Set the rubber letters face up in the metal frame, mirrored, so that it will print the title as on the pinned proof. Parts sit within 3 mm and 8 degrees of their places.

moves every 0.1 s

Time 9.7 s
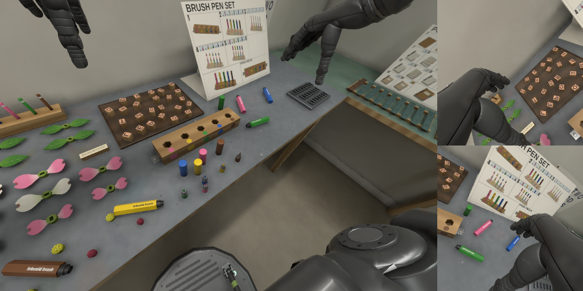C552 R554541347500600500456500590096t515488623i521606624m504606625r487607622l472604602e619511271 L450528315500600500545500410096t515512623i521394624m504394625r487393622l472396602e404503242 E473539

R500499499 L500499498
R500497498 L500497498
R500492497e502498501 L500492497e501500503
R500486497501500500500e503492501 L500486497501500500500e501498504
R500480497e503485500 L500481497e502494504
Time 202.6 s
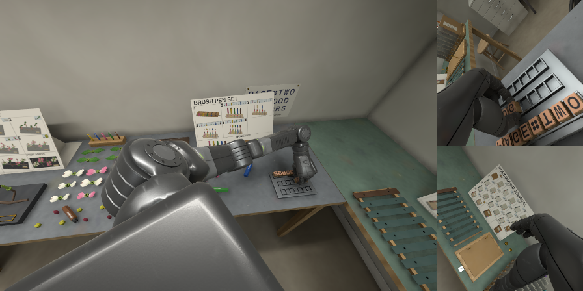C548 R650548208500600500583500555096t515488623i521606624m504606625r487607622l472604602e580511134 L588659339520598501488501599005t515467624i516439625m507455563r490458556l478458551e512603331 E557548

hold
hold
L499499500
hold
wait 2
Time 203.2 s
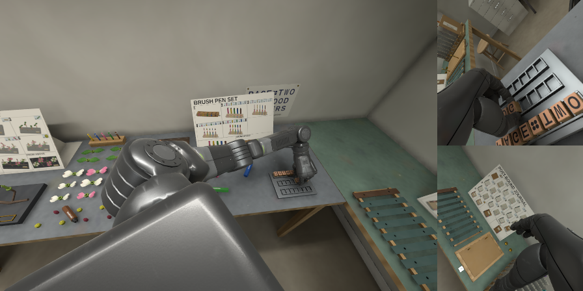C548 R650548208500600500583500555096t515488623i521606624m504606625r487607622l472604602e580511134 L589659339520598501488501599005t515467624i516439625m507455563r490458556l478458551e512603330 E557548

L499500500t505475490i504524490r500499500
L498501501t502490497i501509497
L498501501500499500500t500501500i501500500r500501500
Li501499500r500501500
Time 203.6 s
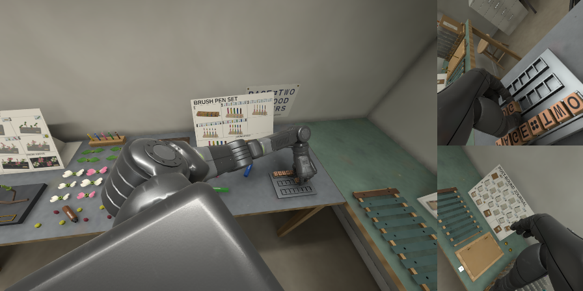C548 R650548208500600500583500555096t515488623i521606624m504606625r487607622l472604602e581511134 L589659339520598501487501599008t515469624i516437625m507455563r490458556l478458551e512603331 E557548

Lt500502500i500499500
L499499501500499500500t500502500i500498500
Lt500503500i500497500
L499496500500499500500t500503500i500497500
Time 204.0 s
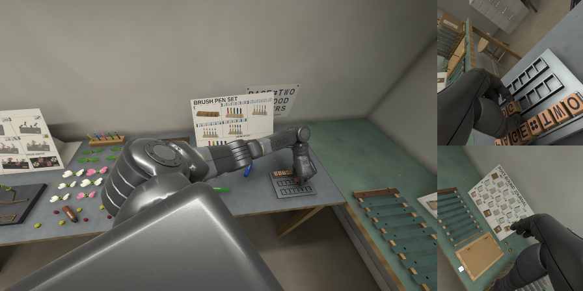C548 R650548208500600500583500555096t515488623i521606624m504606625r487607622l472604602e580511134 L588659339520598501486501599012t515472624i516435625m507455563r490458556l478458551e511603330 E557548

L498487500500498500500m500500501l500500501
L495475501500496500500t500502500m500501505r500502503l500501501
L483464505499488501500m500500506r500501506l500502503
L468459508499479502500i499499500m499500506r500501505l501502506
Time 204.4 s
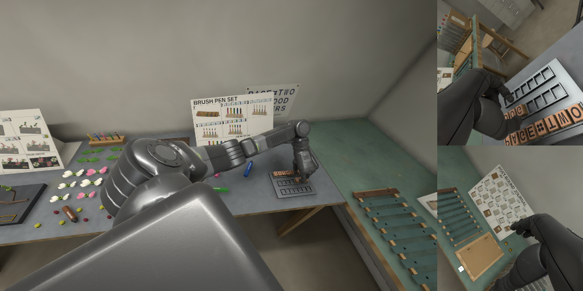C548 R650548208500600500583500555096t515488623i521606624m504606625r487607622l472604602e580511134 L585649340518598503476501597015t515474624i516433625m507456568r490460560l478459553e506605332 E557548

L448466513499473503500m499500506l501501503
L436477516499471503500t500500501m500501504r500500502l500500502
L428490519498471503500m500500503r500500502l500500502
L427496519497471503500m500500502r500500502
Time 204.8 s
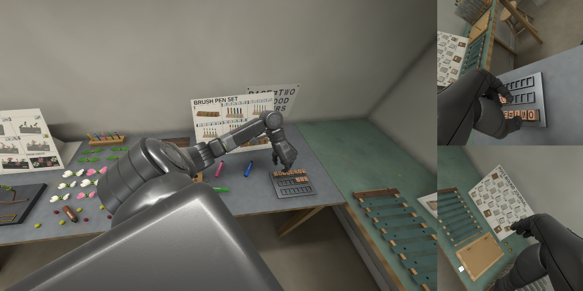C548 R650548208500600500583500555096t515488623i521606624m504606625r487607622l472604602e581511134 L561641346513599508441501581015t515474625i515432625m506457573r490460563l478460557e480612336 E557548

L427499519497473503500r500500502
L428500519498474503500r500500502l501500501e426501487
L428500520498475502500r500500502e430498481
L429500519498476502500l500500501e434495476
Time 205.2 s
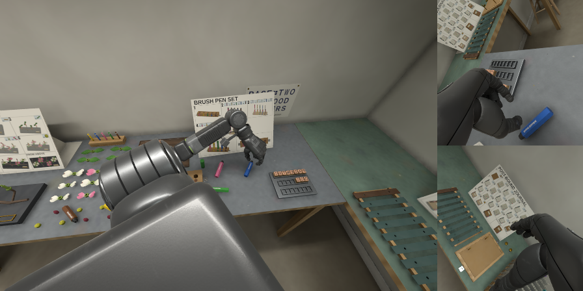C548 R650548208500600500583500555096t515488623i521606624m504606625r487607622l472604602e581512134 L533641354507599508417501556015t515474625i515432625m506457574r490460566l479460558e451613331 E557548

L428500520498477502500l500501501e439493472
L429500519498478502500e447493468
L428500520498478502500e454494465
L428500520497479502500e462495464
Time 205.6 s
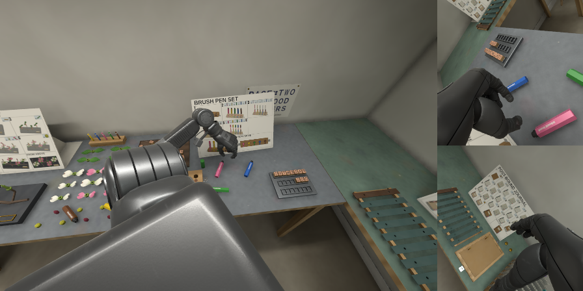C548 R650548208500600500583500555096t515488623i521606624m504606625r487607622l472604602e581512134 L509641360504600508405501532015t515474625i515432625m506457574r490460566l478461559e429611319 E557548

L429501520497480501500
L429501520498481501500
L429501520498483501500
L429501520498484502500
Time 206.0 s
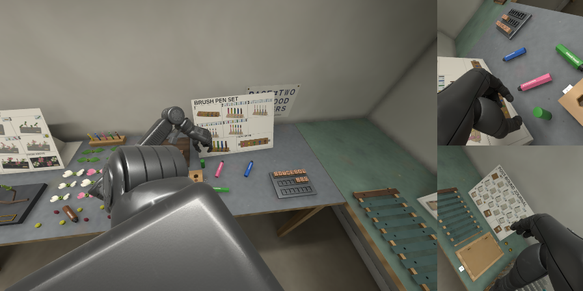C548 R650548208500600500583500555096t515488623i521606624m504606625r487607622l472604602e581512134 L477641369502600505400501504015t515474625i515432625m506457574r490460566l478461559e419609306 E557548

L428502520498484501500
L430501520498485501500
L429501520498486501500
L429501520498487501500
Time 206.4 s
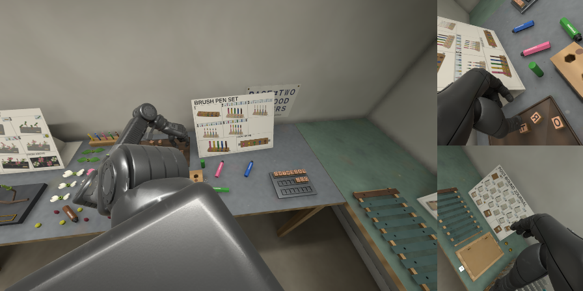C548 R650548208500600500583500555096t515488623i521606624m504606625r487607622l472604602e582512134 L453641375500600503401501486015t515474625i515432625m506457574r490460566l478461559e413605301 E557548

L429501520499488501500
L429501520499488500500
L429502519499489500500
L431505519499491500500
